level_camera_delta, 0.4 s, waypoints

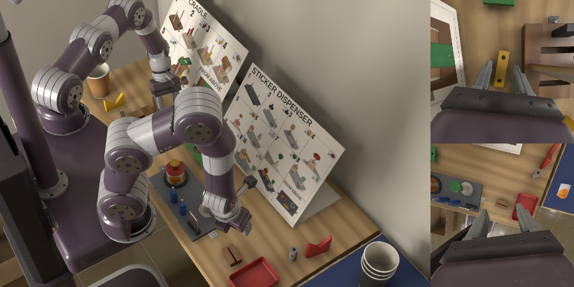R 45 1307 836, 18 94 29, 84 0 -54, 60. L -161 1481 1399, 15 92 -37, -93 0 -36, 44. Base. Camera 1504, 0 76 65, 100 1 0

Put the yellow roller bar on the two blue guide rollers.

R500500500500500500500 L502506498500499500500 B500500499
